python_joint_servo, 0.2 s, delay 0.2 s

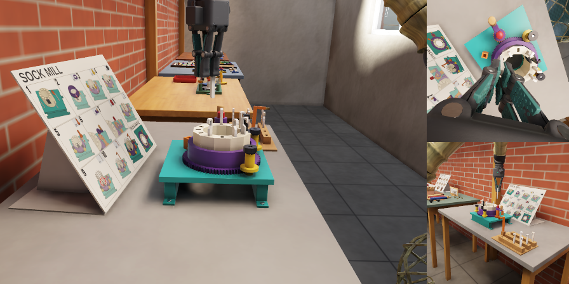R joints 142 23 43 104 -46 -67 5, 700 -80 257, 0 -1 -100, -71 71 -1, 5. Torso joints 545. Base. Camera 657 751 346, 3 -95 -30, -100 -4 3
arm.servo_j([2.474, 0.408, 0.749, 1.809, -0.795, -1.166, 0.093])
arm.gripper.move(0.005)
torso.move(0.545)
base.move(0.000, 0.000, 0.000)

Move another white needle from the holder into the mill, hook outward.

arm.servo_j([2.413, 0.245, 0.753, 1.723, -0.725, -1.085, 0.325])
arm.gripper.move(0.000)
